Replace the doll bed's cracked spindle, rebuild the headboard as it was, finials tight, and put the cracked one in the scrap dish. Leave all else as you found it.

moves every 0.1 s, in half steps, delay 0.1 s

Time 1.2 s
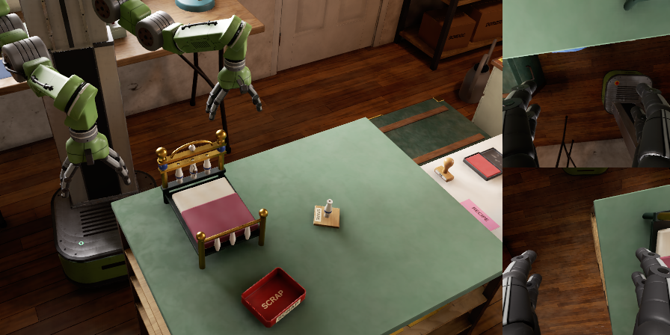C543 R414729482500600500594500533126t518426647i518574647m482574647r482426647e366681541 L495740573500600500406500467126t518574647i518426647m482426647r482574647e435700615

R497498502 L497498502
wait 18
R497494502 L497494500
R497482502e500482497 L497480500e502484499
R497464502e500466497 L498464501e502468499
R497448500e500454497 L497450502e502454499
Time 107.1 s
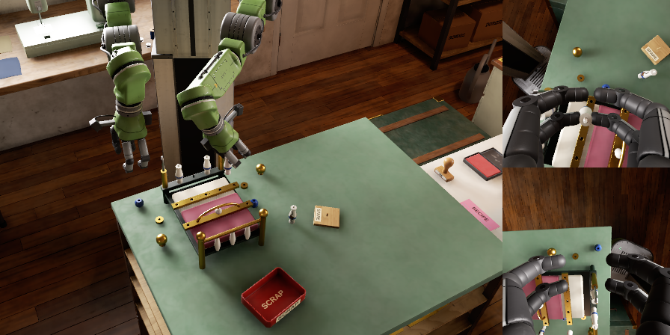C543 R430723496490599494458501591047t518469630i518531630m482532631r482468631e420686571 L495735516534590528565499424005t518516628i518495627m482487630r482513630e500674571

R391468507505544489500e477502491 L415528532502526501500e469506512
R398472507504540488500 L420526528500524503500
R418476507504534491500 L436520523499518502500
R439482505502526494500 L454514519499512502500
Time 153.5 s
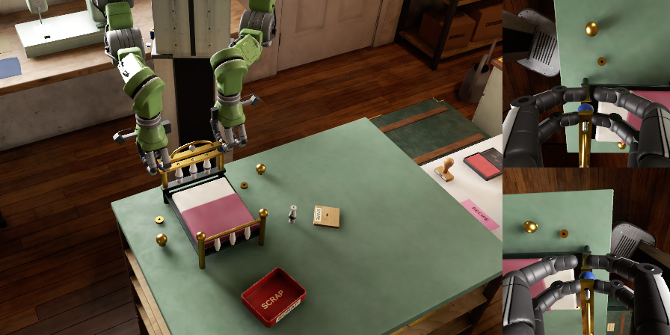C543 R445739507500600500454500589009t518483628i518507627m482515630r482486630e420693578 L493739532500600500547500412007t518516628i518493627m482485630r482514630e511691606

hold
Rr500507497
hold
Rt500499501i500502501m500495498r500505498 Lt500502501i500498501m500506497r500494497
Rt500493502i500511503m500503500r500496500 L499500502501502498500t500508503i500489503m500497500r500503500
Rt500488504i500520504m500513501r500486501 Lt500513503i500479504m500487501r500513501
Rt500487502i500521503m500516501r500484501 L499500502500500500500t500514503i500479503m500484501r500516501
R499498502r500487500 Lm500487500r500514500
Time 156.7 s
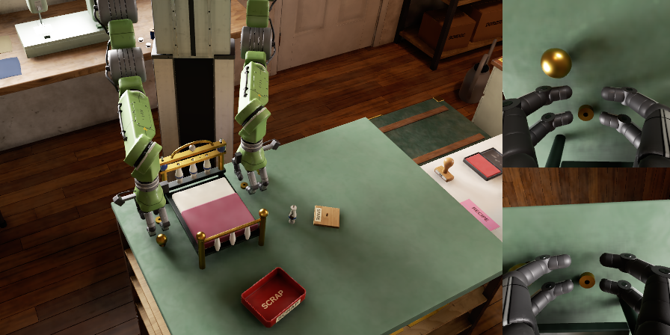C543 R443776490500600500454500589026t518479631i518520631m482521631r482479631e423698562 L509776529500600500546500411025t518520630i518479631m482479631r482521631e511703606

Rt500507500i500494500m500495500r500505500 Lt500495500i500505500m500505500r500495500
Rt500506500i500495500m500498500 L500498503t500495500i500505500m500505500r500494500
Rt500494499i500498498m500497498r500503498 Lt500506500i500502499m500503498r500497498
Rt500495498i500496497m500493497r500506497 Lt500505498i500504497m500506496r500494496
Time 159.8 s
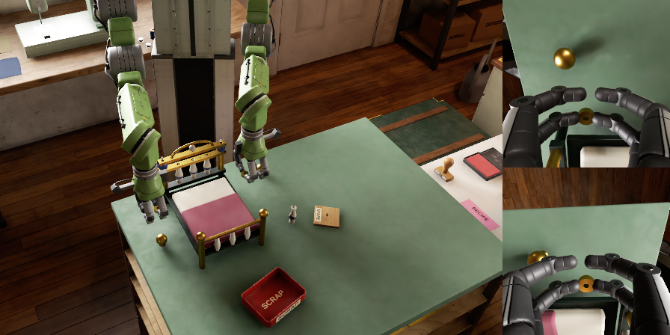C543 R443762489500600499454501589008t518483628i518506626m482515630r482484630e422697564 L509763529500600499546499411009t518517628i518492627m482484630r482516630e511700607

R500386503 L499388502
R500390507 L494390501
R502408524 L480408503
R507434548 L461430506
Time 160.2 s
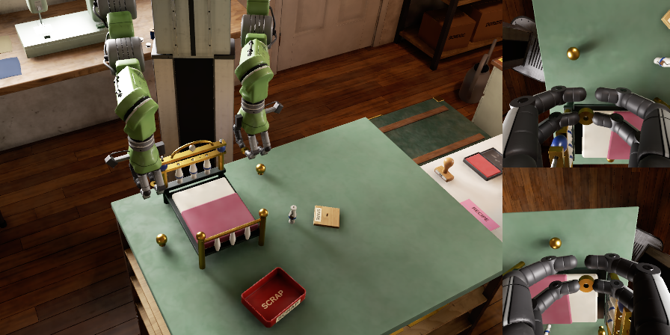C543 R443737490501600499454501589008t518483628i518506626m482515630r482484630e422689565 L508737529500600499546499411009t518517628i518492627m482484630r482516630e511690605

R510462571 L436462513
R510484581 L425484515
R509502569 L436500513
R507512545 L457508508
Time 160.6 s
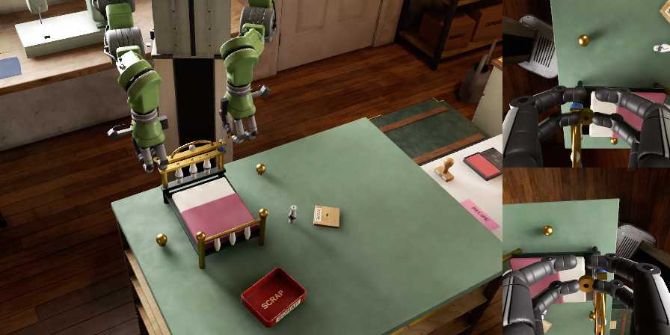C543 R445730504500600499454501589008t518483628i518506626m482515630r482484630e421689576 L496730531501600500546499411009t518517628i518492627m482484630r482516630e511686605

R503512522 L480508503
hold
R500500503 L500500500
hold
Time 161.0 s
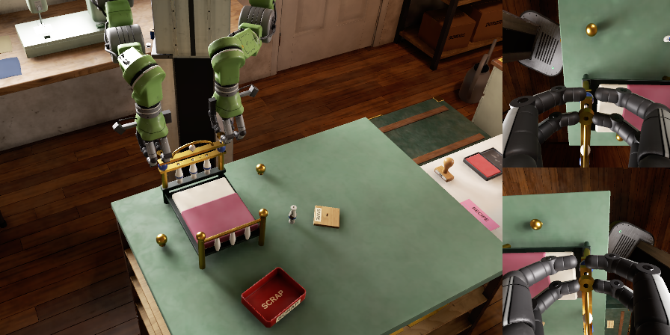C543 R446732508500600500454500589008t518483628i518506626m482515630r482484630e420690578 L492732532500600500546500411009t518517628i518492627m482484630r482516630e511687605

hold
hold
hold
hold
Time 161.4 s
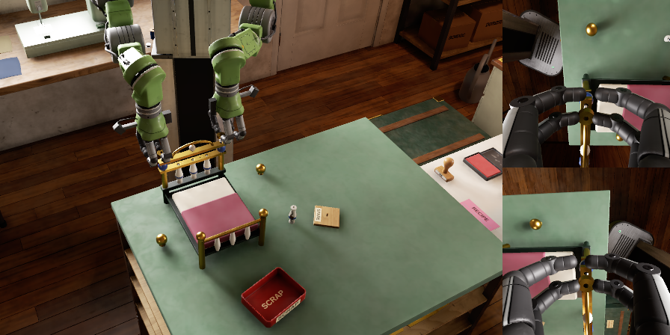C543 R446732508500600500454500589008t518483628i518506626m482515630r482484630e420690578 L492732532500600500546500411009t518517628i518492627m482484630r482516630e511687605

hold
hold
hold
hold
hold
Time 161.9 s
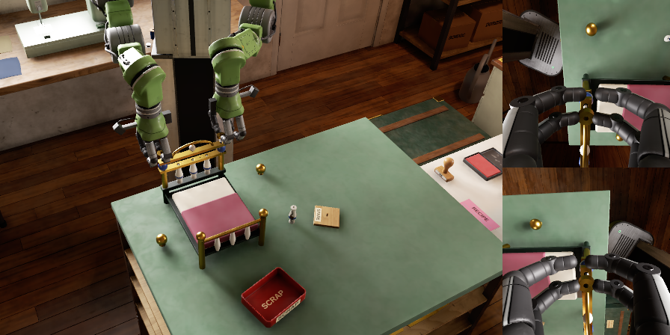C543 R446732508500600500454500589008t518483628i518506626m482515630r482484630e420690578 L492732532500600500546500411009t518517628i518492627m482484630r482516630e511687605

hold
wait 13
R500502503 L500502503
R500504503 L500504503
R500506503 L500506503
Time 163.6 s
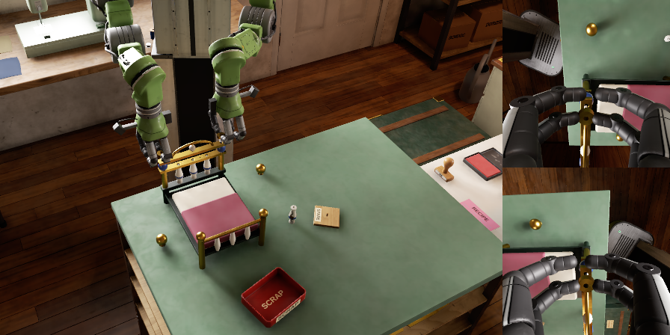C543 R446732508500600500454500589008t518483628i518506626m482515630r482484630e420690578 L492732532500600500546500411009t518517628i518492627m482484630r482516630e511687605

R500506503 L499506502
R499508502 L499508502
R499508502 L499508502
hold
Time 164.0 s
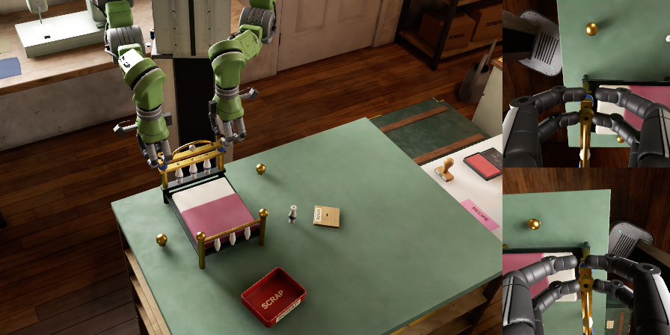C543 R446734508500600500454500589008t518483628i518506626m482515630r482484630e420691578 L492734532500600500546500411009t518517628i518492627m482484630r482516630e511688605

hold
Re499494504
hold
hold
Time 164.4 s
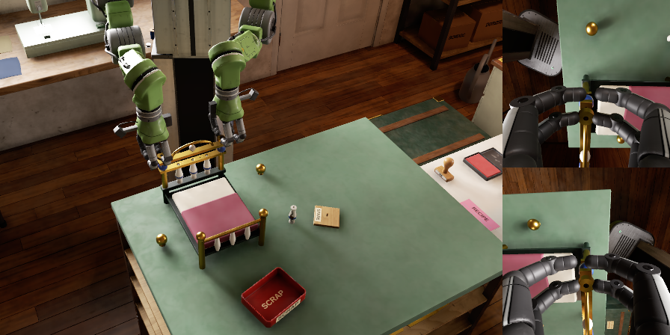C543 R446734508500600500454500589008t518483628i518506626m482515630r482484630e420691578 L492734532500600500546500411009t518517628i518492627m482484630r482516630e511688605

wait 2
R499510502 L500510503
R500518503 L500518503
R500514503 L500514503
hold
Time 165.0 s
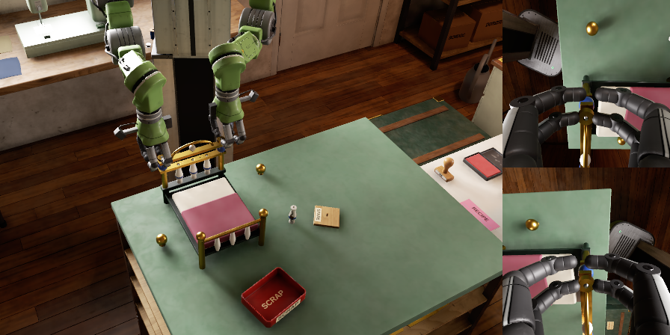C543 R446737508500600500454500589008t518483628i518506626m482515630r482484630e420692578 L492737532500600500546500411009t518517628i518492627m482484630r482516630e511689605

hold
hold
hold
hold
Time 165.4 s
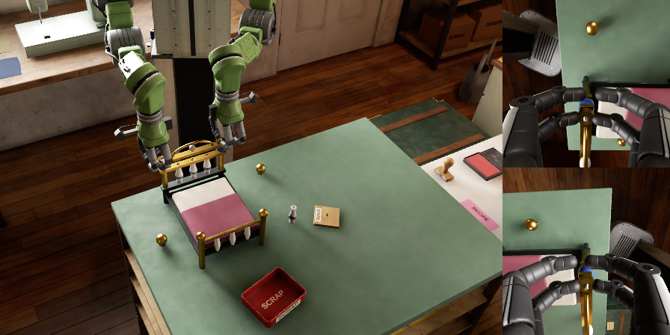C543 R446737508500600500454500589008t518483628i518506626m482515630r482484630e420692578 L492737532500600500546500411009t518517628i518492627m482484630r482516630e511689605

hold
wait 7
Rt500499501i500502501m500493497r500507497 Lt500501501i500499501m500507497r500493497
Rt500495502i500509503m500501499r500500499 Lt500505502i500492503m500500499r500500499
Rt500491502i500519504m500510500r500491500 Lt500510503i500483503m500491500r500509500
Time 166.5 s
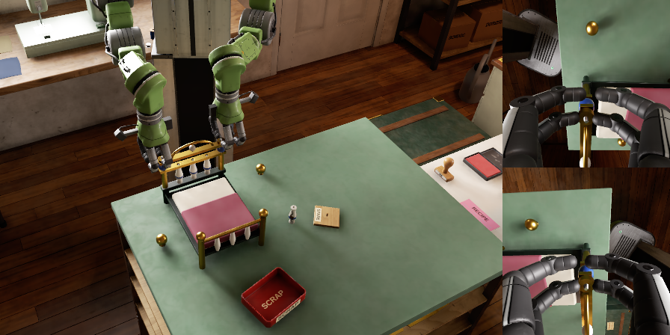C543 R446737508500600500454500589010t518482629i518507627m482515630r482484630e420692578 L492737532500600500546500411010t518518629i518492627m482484630r482516630e511689605

Rt500490502i500520503m500513500r500488500 Lt500511503i500481503m500487500r500513500
Rm500512501r500489501 Lm500488500r500512500
R500496500m500506500 L500500503t500503500m500493500r500506500e500508497
R501480496m500502500e502486494 L511500505e500510497
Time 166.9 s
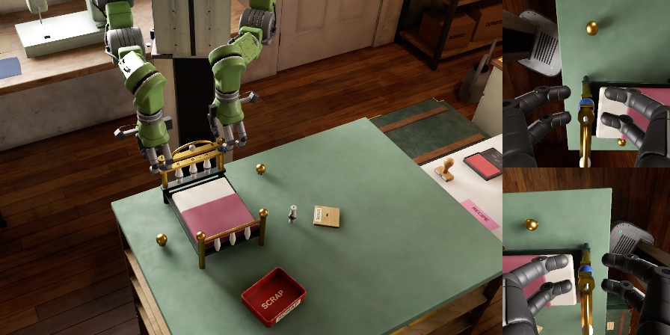C543 R446737508500600500454500589041t518471631i518528631m482528631r482472631e420692578 L492737532500600500546500411041t518529632i518472631m482471630r482529630e511689605

R502466487r500499500e502488494 L525500510e503506512
R505464466e512472464 L539500518e502500511
R510476443 L550504524e503504530
R513484418 L558508525
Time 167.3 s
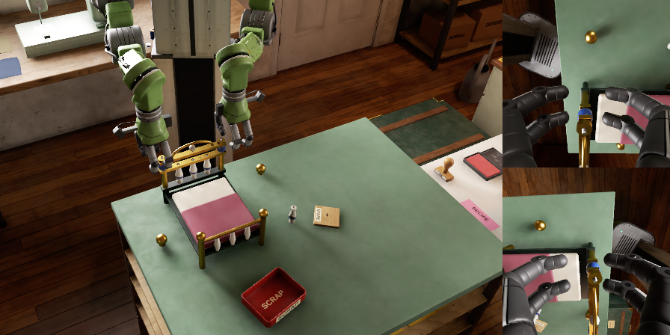C543 R447731501500600500454500589042t518471631i518529631m482529630r482471631e422687571 L499737535500600500546500411042t518529631i518472631m482471630r482529630e511691609

R515496405 L563516526
R516508400 L563528526
R515522405 L557538524
R513544418 L543552522
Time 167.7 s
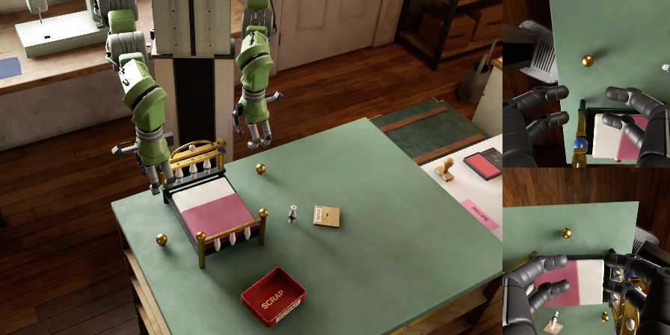C543 R450733481500600501454499589042t518471631i518529631m482529630r482471631e427682553 L512743540500600500546500411042t518529631i518472631m482471630r482529630e510693616

R510566435 L533560516
R505588462 L522566511
R503598482 L511568508
R500600497 L504562505
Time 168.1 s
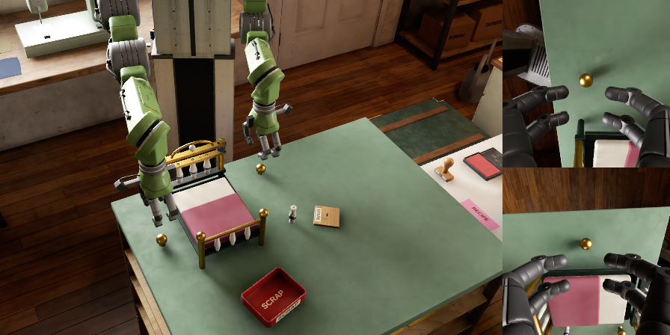C543 R452749471500600501454499589042t518471631i518529631m482529630r482471631e429683545 L517756542500600500546500411042t518529631i518472631m482471630r482529630e509698619

R500594500 L502554504
R499578504 L500542503
R499558504 L499532502
R500530503 L499516502
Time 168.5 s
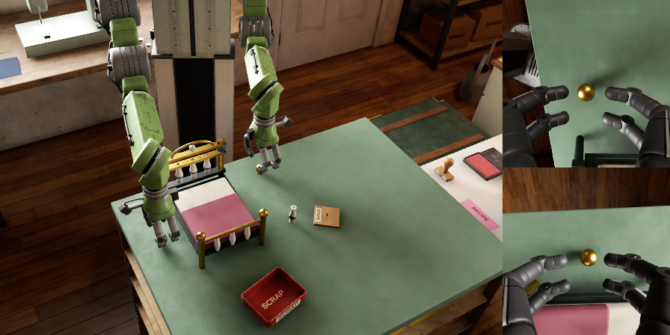C543 R452765471500600501454499589042t518471631i518529631m482529630r482471631e430685543 L517766542500600500546500411042t518529631i518472631m482471630r482529630e509700619

hold
R498500503 L499498502
R498500503
hold
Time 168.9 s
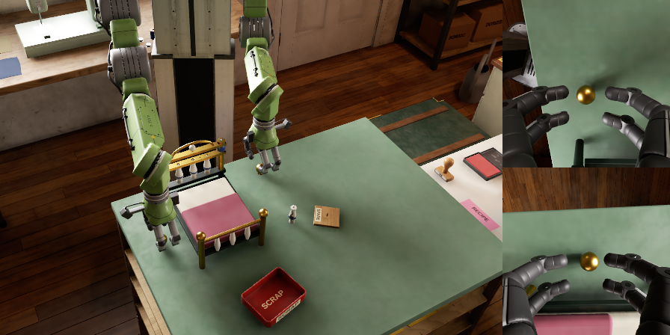C543 R452766471500600500454500589042t518471631i518529631m482529630r482471631e430686543 L517766542500600500546500411042t518529631i518472631m482471630r482529630e509700619

hold
R498516506t500506500i500495500m500495500r500505500 L499518502t500493499i500505500m500505500r500495500
R497534508 L499534502
R497536508i500495500m500495500r500505500 L499536502t500495500i500505500
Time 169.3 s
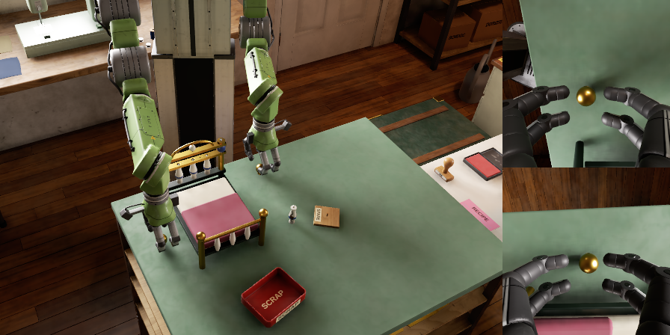C543 R452770472500600500454500589034t518475631i518525631m482525630r482474631e430686543 L517770542500600500546500411033t518524630i518475631m482474630r482526630e509701619

R498524503t500502500i500495500m500495500r500505500 L500526503t500498500i500505500m500505500r500495500
R498514503i500495500m500495500r500505500 L500514503i500505500m500505500
Rt500502500i500495500m500495500r500505500 Lt500499500i500505500m500505500r500496500
Rt500503500i500495500m500495500r500505500 Lt500498500i500505500m500505500r500496500
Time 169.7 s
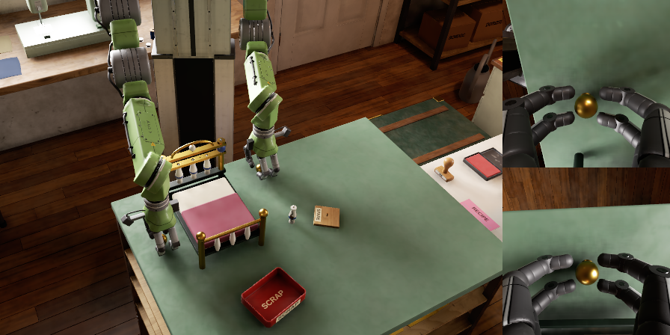C543 R452774472500600500454500589026t518478631i518520631m482520630r482480631e430686542 L517774542500600500546500411025t518522631i518480631m482479630r482521630e509702619

Rt500504500i500495500m500495500r500505500 Lt500497500i500505500m500505500r500496500
Rt500504500i500495500m500495500r500505500 Lt500496500i500505500m500505500r500496500
Rt500504500i500495500m500495500r500505500 Lt500496500i500505500m500505500r500496500
Rt500504500i500495500m500495500r500505500 Lt500496500i500505500m500505500r500496501
